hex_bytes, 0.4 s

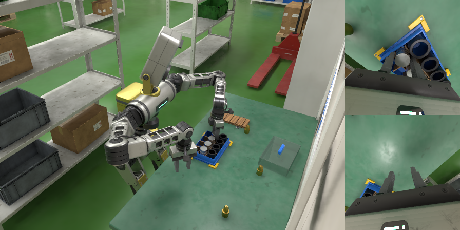R 53 917 916, 0 100 0, -94 0 -33, 44. L 252 1004 1268, 0 100 0, 15 0 -99, 42. Base. Camera 1059, 1 57 82, 100 -1 0

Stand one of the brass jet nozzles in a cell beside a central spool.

80080080080080080099F8008017E7800800800875800800800
